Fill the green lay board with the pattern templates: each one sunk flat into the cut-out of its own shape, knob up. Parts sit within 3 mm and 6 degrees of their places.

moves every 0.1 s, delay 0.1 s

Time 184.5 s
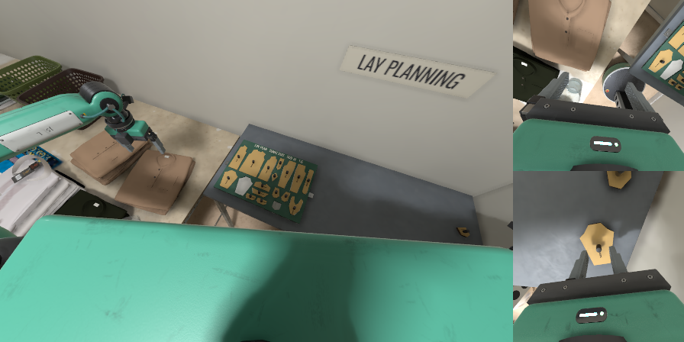C559 R699677259499600500599501489040e660550215 L398626348500600499600500493110e343562274

R499499499500500499500
hold
R499499499
hold
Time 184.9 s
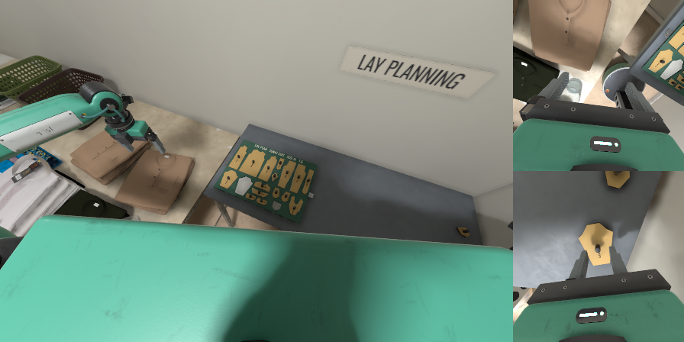C559 R699677259500600500599500489040e660550215 L398626348500600499600500493110e343562274

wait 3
R498499499
hold
R498499499
hold
hold
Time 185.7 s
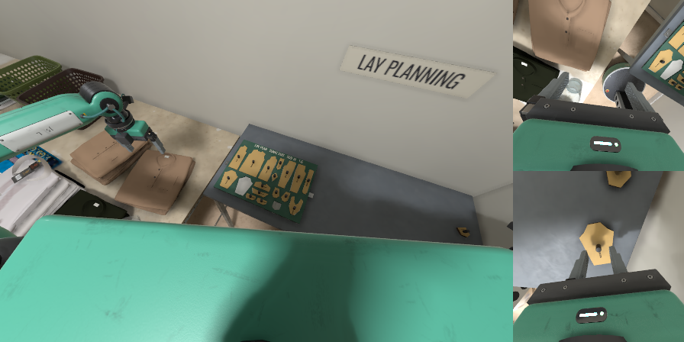C559 R698677259500600500599500489040e660550215 L398626348500600499600500493110e343562274

R499505499
R499510499
R499512499
R500510499
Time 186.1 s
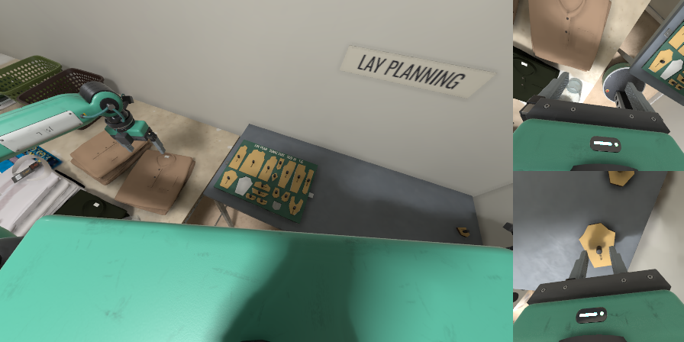C559 R698680259500600500599500489040e661551218 L398626348500600499600500493110e343562274

R499507500
R500504499
R500502499
hold
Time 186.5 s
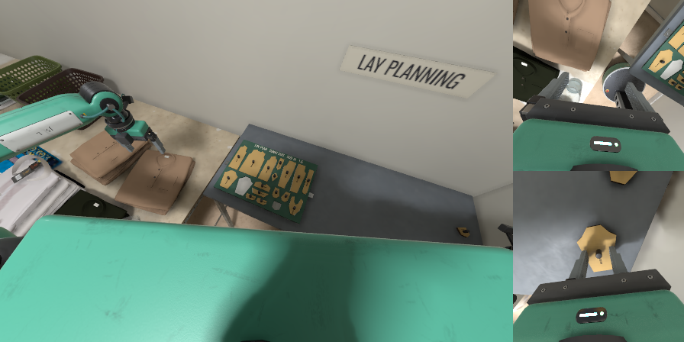C559 R698683259500600500599500489040e661553220 L398626348500600499600500493110e343562274

hold
R499499499500500500460
hold
hold
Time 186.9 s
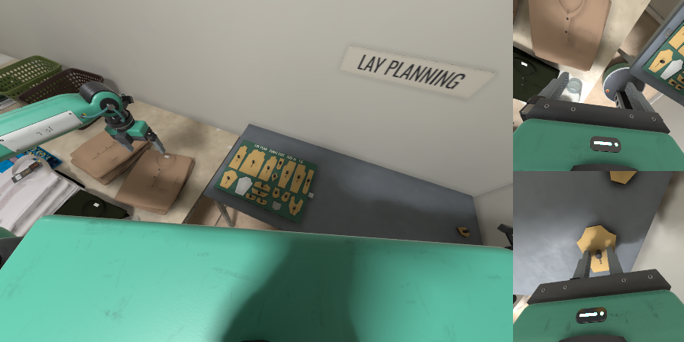C559 R698683259500600500599500489011e661553220 L398626348500600499600500493110e343562274

hold
hold
hold
R499488499
R498478500e498492482
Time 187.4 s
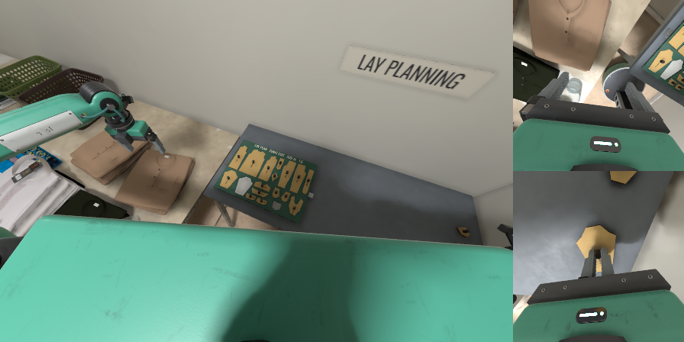C559 R698681259500600500599500489010e661552218 L398626348500600499600500493110e343562274

R493476501e496491479
R485479504e496492481
R475484508500501500500
R465489512500502500500
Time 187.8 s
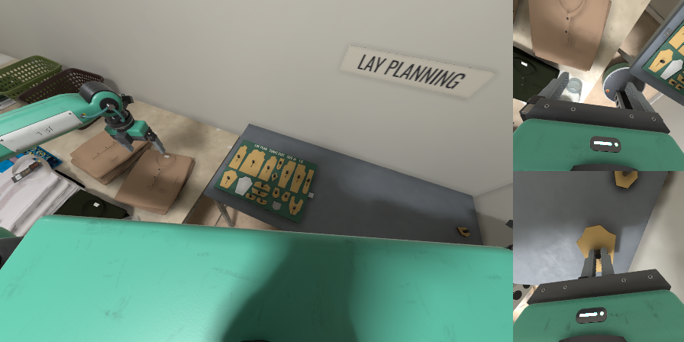C559 R692673261500600500599500488010e659548210 L398626348500600499600500493110e343562274

R456493516500502500500
R450496518500502501500
R448497519500502501500
R448498518500502500500
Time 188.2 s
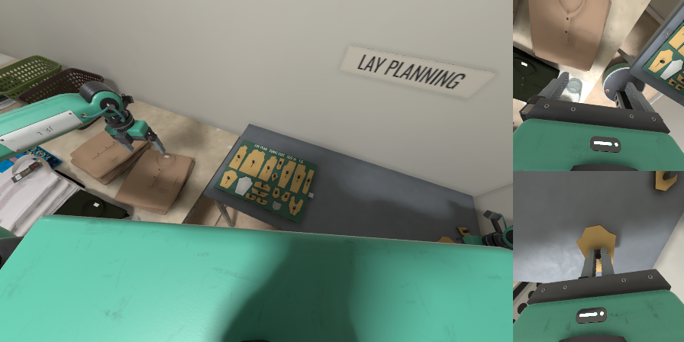C559 R669671270501600500599499485010e659546210 L398626348500600499600500493110e343562274

R447498519501502500500
R448498519501502501500
R448498518500503501500
R448498518
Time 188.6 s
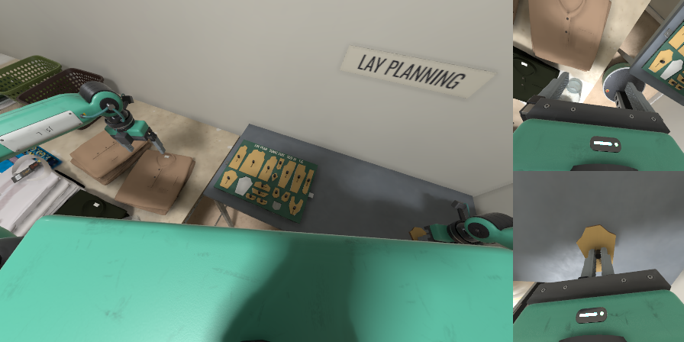C559 R649670278500600500598500482010e661548215 L398626348500600499600500493110e343562274

R448498518500502500500
R448498519500503500500
R448498519
R448498519500502501500
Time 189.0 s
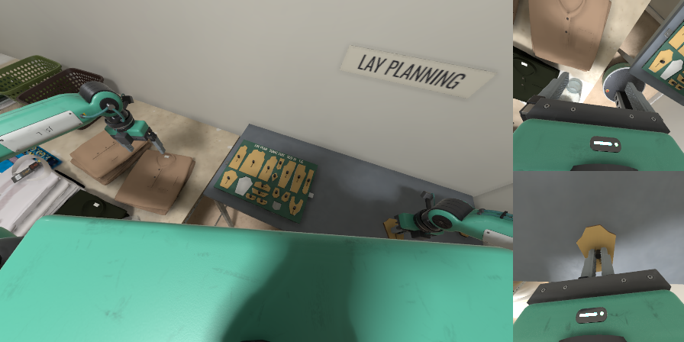C559 R627670286501600500598499479010e662554225 L398626348500600499600500493110e343562274

R448499518500502501500
R448499518500502501500e498520542
R448499519501502500500
R448498520501503500500
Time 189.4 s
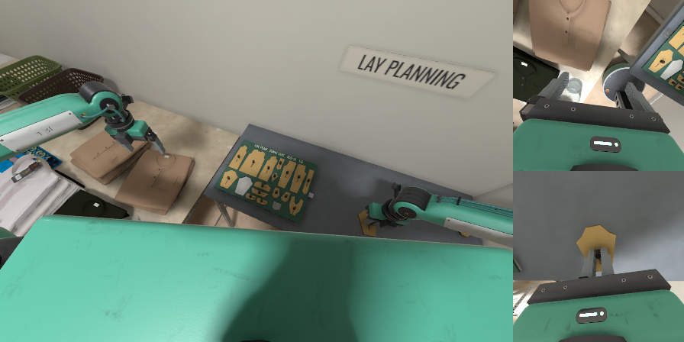C559 R605669295500600500597500476010e661563242 L398626348500600499600500493110e343562274

R448500517
R448499518500502500500
R448499518500502500500
R448499519500502501500e477521552
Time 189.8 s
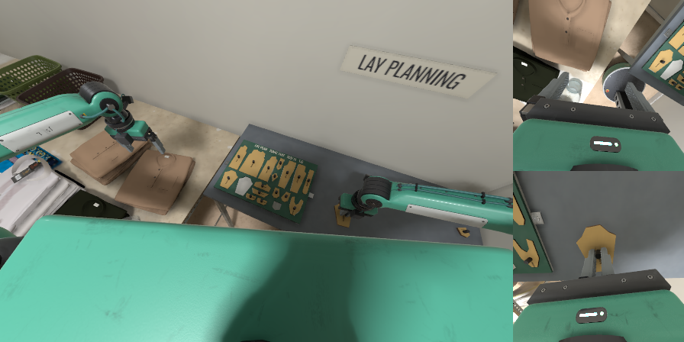C559 R582669303501600500596499472010e655574263 L398626348500600499600500493110e343562273

R448500519500502501500
R448499519501502500500
R448500518501502500500
R448500518500503500500e463520544
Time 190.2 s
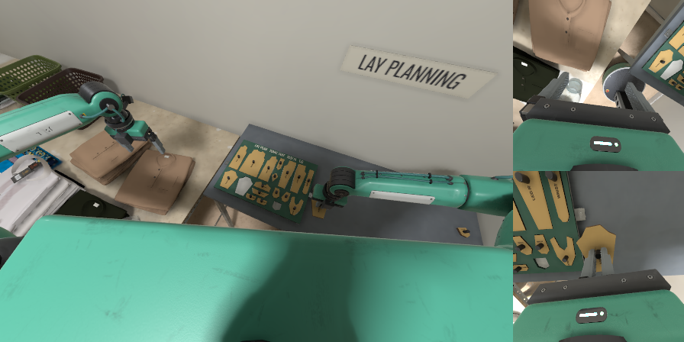C559 R557670312501600500595500469010e642584284 L398626348500600499600500493110e343562273

R449500518e459517543
R449500518500502501500e458515539
R448500518501502501500
R449500518501502500500
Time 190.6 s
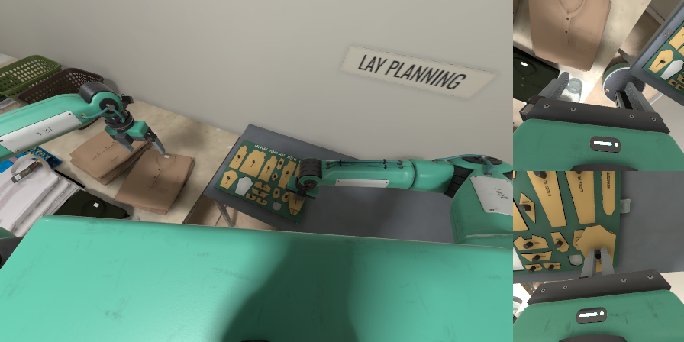C559 R537670320500600500594500466010e624591301 L398626348500600499600500493110e343562273

R449500518500502500500
R449500518500502501500e452511526
R450501518501502501500e451508524
R450500518501503501500e450507521
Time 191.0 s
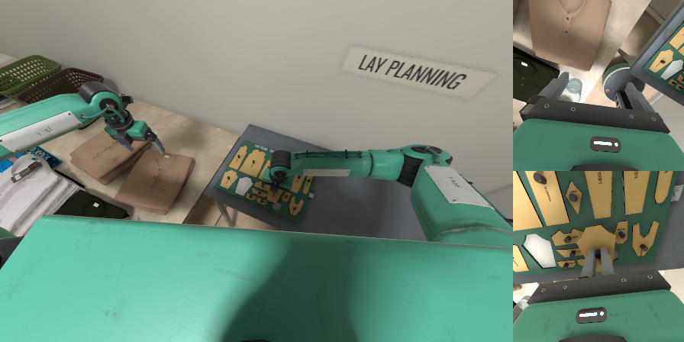C559 R512671329501600500593499462010e604596312 L398626348500600499600500493110e344561273

R449500518
R450501518500502500500
R456504515500502500500
R463507513
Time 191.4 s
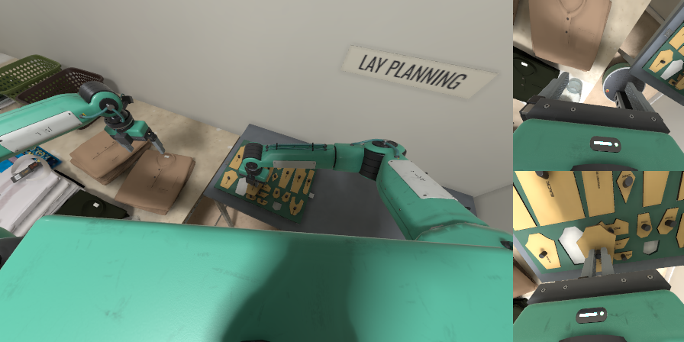C559 R494672336501600500592499460010e583599318 L398626347500600499600500493110e344561273

R474511510501501501500
R485512506e479504501
R494512502
R499509500
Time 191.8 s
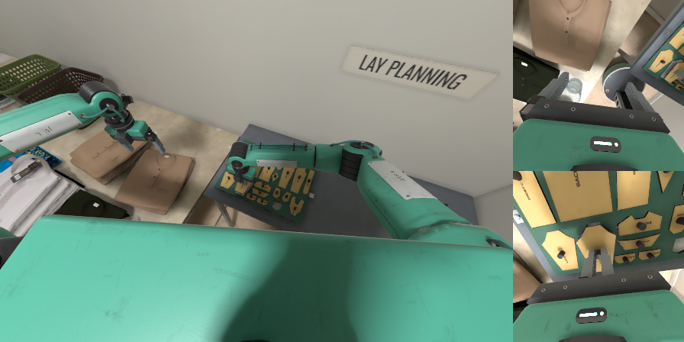C559 R486678340501600500591500459010e573601319 L398626347500600499600500493110e344561273

R501505498
hold
hold
hold
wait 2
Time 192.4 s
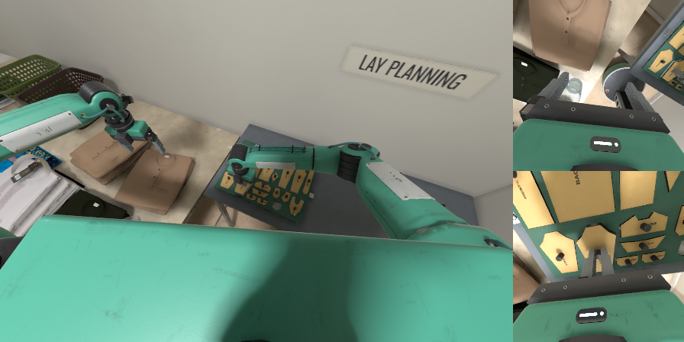C559 R486679340500600500591500459010e573602318 L398626347500600499600500493110e344561273

R502499499
R503498499
hold
R501499499
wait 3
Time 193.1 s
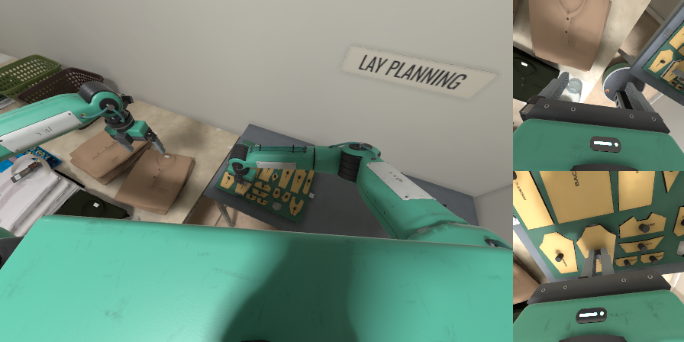C559 R486679340500600500591500459010e574602318 L398626347500600499600500493110e344561273

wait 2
R500501499
R500503499
R501504499
R501504499
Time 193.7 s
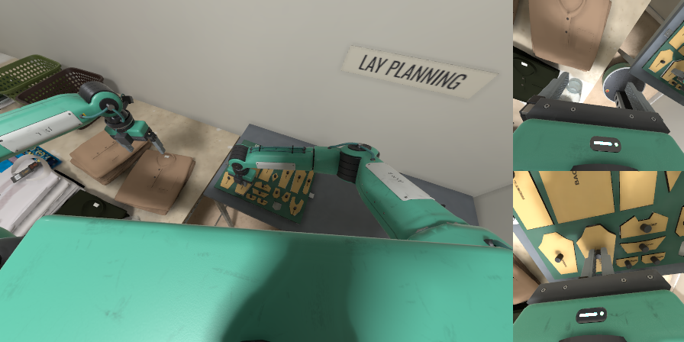C559 R486680340500600500591500459010e573603318 L398626347500600499600500493110e344561273

R501504499
R501503499
R501502498
hold
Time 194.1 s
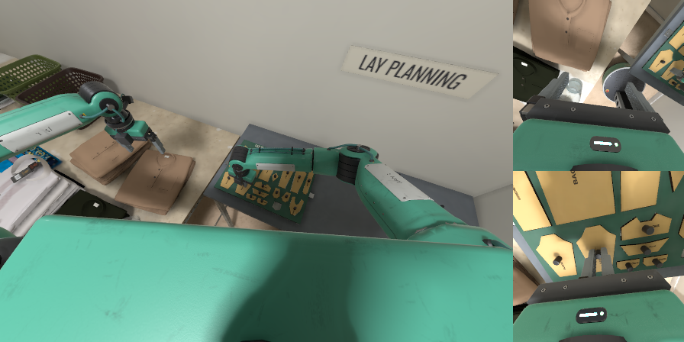C559 R486682340500600500591500459010e573604318 L398626347500600499600500493110e344562273

hold
hold
R501500499500501500518
hold
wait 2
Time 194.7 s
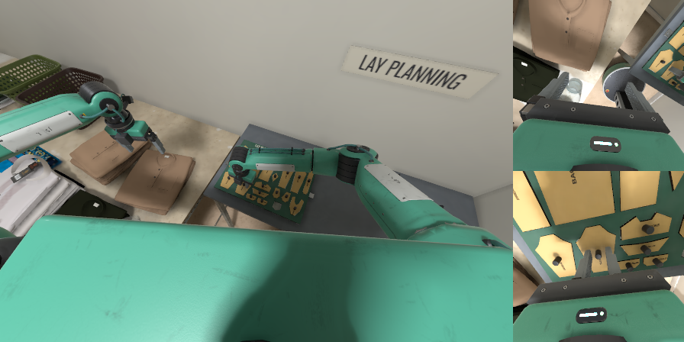C559 R486682340500600500591500458028e573604317 L398626347500600499600500493110e344562273

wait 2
R500490499
R502482499
R508481498
R515484496e515490503
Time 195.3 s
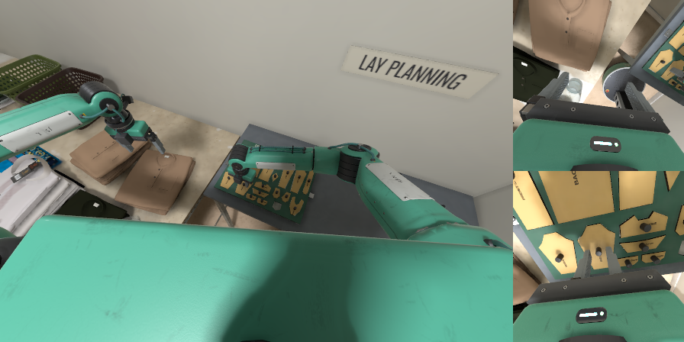C559 R486678340500600500591500458028e575602318 L398626347500600499600500493110e344561273

R526489493e523491501
R536494491
R545497489
R550497487
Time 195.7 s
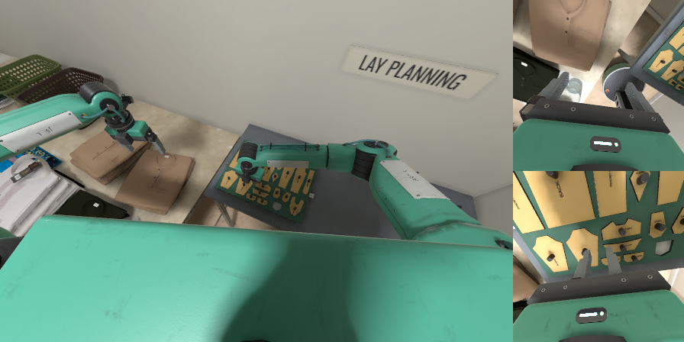C559 R499674337500600500591500458028e590599316 L398626347500600499600500493110e344562273

R553498487e548491486
R553498487500500500503
R554498487
R553498487
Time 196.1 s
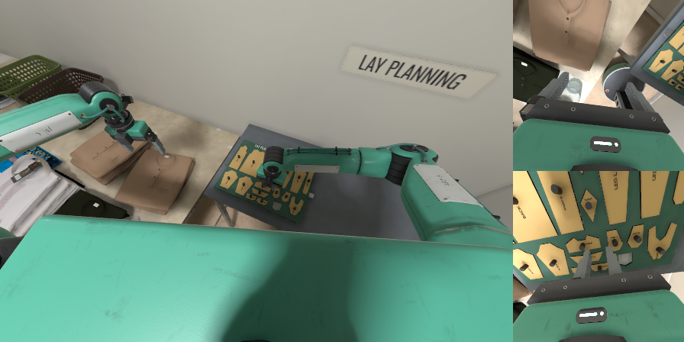C559 R521673331500600501591500458031e611595309 L398626348500600499600500493110e344561273

R554498487e543486476
R554498487e542484474
R553498487e540484471
R553499487e538485468
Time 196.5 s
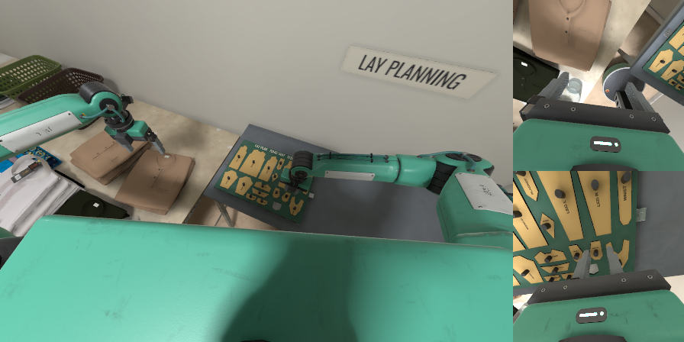C559 R547672325500600500591500458031e630589296 L398626348500600499600500493110e343562273

R553499487e536484466
R554499487e534483464
R554499487e531481463
R554499487500500500503
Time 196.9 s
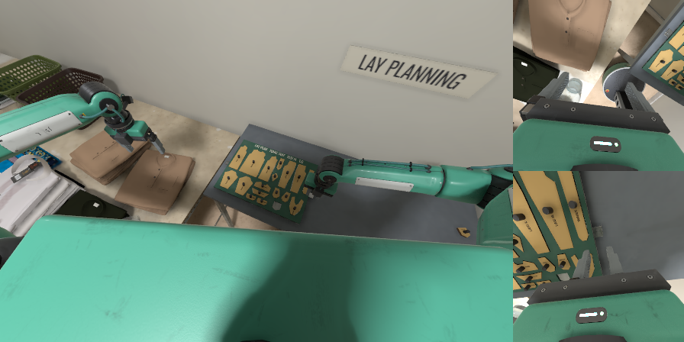C559 R570672320500600500591500458031e645581280 L398626348500600499600500493110e343561273

R553499487
R553499487
R553499487
R553500487
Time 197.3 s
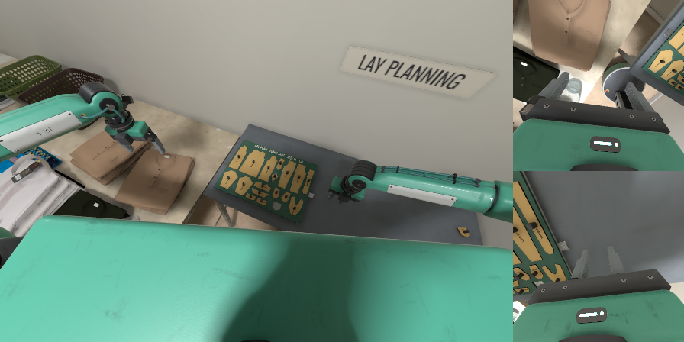C559 R592672315500600500591500458034e656573262 L398626348500600499600500493110e343562273

R553500487
R553499487
R553499487
R553500487
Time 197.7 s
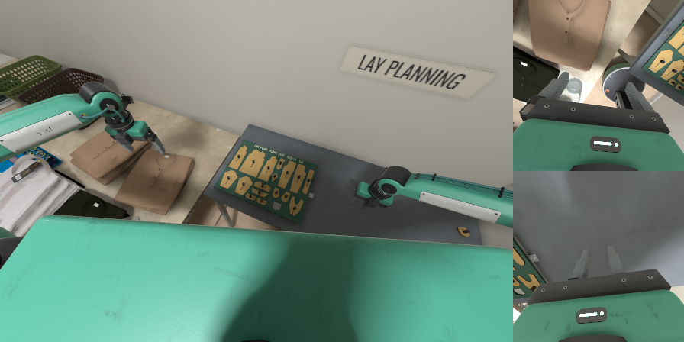C559 R613672310500600500591500458034e661566246 L398626348500600499600500493110e343562273

R553500487
R552500487500500499500
R552500487
R553500487500500500503
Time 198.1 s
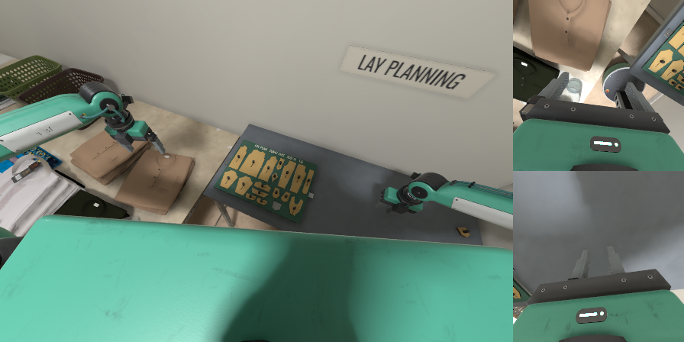C559 R635672305500600500591500458034e662560235 L398626348500600499600500493110e343562274

R553500487
R552500487
R552501487
R553501487500500499500
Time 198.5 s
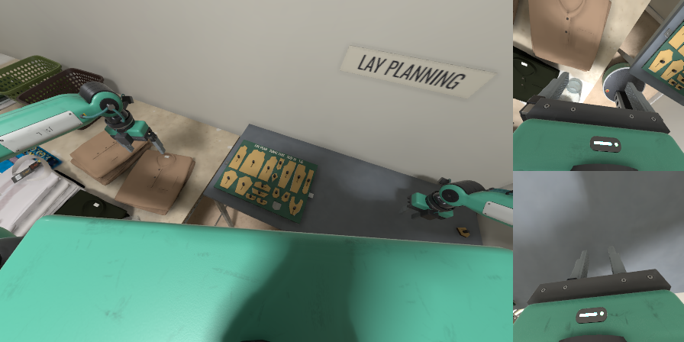C559 R658672299499600500591501458037e662556229 L398626348500600499600500493110e343562274

R552501487
R552500487
R552500487
R552501487
